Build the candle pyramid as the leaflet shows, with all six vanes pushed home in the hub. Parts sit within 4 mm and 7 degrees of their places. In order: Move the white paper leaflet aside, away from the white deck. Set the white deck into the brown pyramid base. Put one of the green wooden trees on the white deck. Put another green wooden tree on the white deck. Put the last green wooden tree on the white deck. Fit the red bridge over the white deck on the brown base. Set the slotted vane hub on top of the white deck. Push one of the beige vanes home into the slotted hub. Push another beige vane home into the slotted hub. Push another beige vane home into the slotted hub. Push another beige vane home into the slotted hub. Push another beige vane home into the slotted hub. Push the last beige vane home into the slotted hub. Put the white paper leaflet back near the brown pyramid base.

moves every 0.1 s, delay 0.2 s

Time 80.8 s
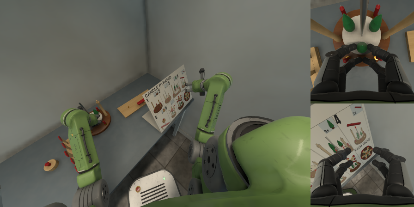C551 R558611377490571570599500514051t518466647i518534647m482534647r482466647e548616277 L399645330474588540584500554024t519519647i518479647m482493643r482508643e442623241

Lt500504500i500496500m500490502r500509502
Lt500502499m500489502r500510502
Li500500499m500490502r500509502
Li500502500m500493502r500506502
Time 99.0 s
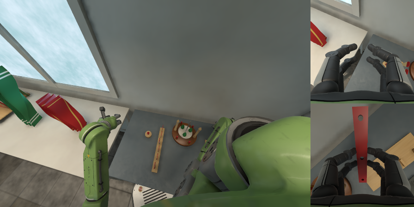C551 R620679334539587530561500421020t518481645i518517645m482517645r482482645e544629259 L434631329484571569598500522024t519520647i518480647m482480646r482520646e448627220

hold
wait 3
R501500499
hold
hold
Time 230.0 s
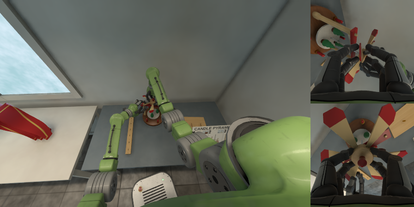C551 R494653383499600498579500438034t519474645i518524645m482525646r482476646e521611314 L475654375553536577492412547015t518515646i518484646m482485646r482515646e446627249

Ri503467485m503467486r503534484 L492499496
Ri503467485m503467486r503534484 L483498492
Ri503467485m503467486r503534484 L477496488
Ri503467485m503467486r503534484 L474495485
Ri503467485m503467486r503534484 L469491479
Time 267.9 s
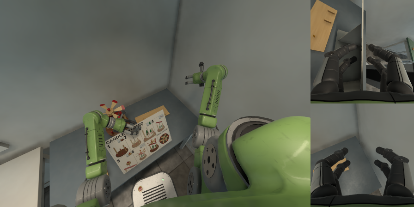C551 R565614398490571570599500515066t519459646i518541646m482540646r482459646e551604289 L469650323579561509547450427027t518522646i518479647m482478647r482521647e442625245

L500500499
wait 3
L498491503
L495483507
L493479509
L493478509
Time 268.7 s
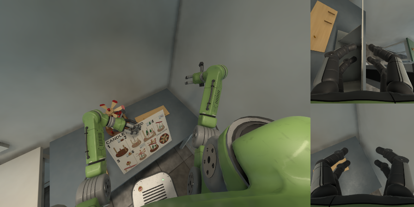C551 R565614398490571570599500515066t519459646i518541646m482540646r482459646e551604289 L468648324579561509547450427027t518522646i518479647m482478647r482521647e441625246

L492476507
L490475503
L487474490
L485475478
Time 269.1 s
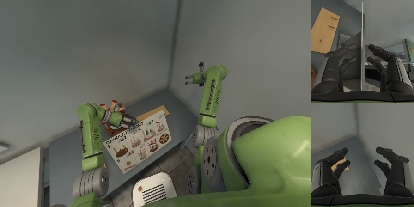C551 R565614398490571570599500515066t519459646i518541646m482540646r482459646e551604288 L465639328579561509547450427027t518522646i518479647m482478647r482521647e439620250

L487481475
L491488478
L496494487
hold
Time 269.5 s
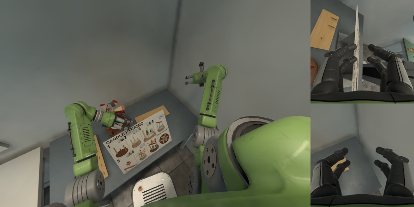C551 R565614398490571570599500515066t519459646i518541646m482540646r482459646e551604289 L460630321579561509548450427027t518522646i518479647m482478647r482521647e439614247

hold
hold
L495492498501497497500t500503500i500497500m500497500r500503500
L490483497502493495500t500509500i500491500m500492500r500509500
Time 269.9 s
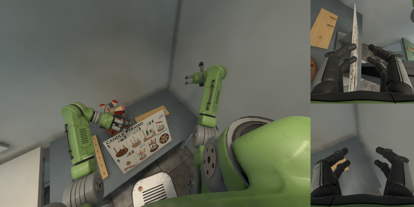C551 R565614399490571570599500515066t519459646i518541646m482540646r482459646e551604289 L459629319579561509547450427027t518522646i518479647m482478647r482521647e439612245

L486475497503490492500t500514500i500486500m500486500r500514500
Re500499501 L484471497503489489500t500513500i500486500m500486500r500514500e496502493
L482469498503488488500e496503493
L484471499503489488500t500504500
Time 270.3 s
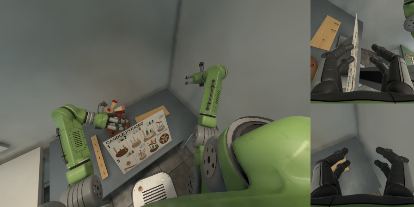C551 R565614398490571570599500515066t519459646i518541646m482540646r482459646e551604289 L455622319582554519550448431047t518532646i518469647m482469647r482531647e439611243

L488477499502492491500
L491485499501495493500
L496492499501498496500
hold
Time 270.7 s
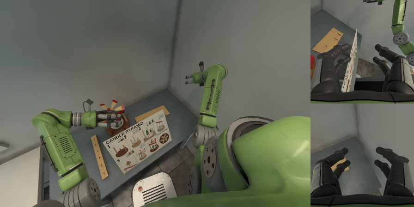C551 R565613399490571570599500515066t519459646i518541646m482540646r482459646e551603289 L449610319585541532552443436059t518538646i518462647m482462647r482537647e438611240

hold
hold
hold
hold
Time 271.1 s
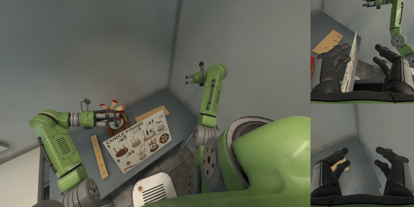C551 R565613398490571570599500515066t519459646i518541646m482540646r482459646e551603289 L448609319586538534551442436060t518538646i518462647m482462647r482538647e437611240

hold
hold
hold
hold
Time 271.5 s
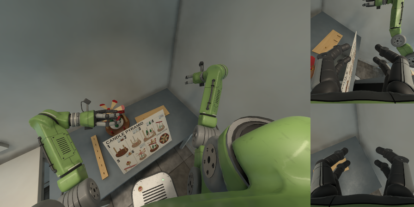C551 R565613398490571570599500515066t519459646i518541646m482540646r482459646e551603289 L448609319586538534551442436060t518538646i518462647m482462647r482538647e437611240

hold
hold
hold
hold
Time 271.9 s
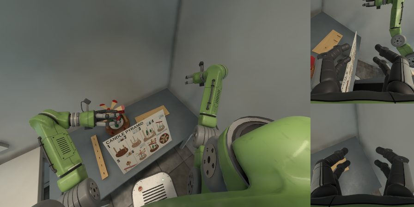C551 R565613398490571570599500515066t519459646i518541646m482540646r482459646e551603289 L448609319586538534551442436060t518538646i518462647m482462647r482538647e437611240

done
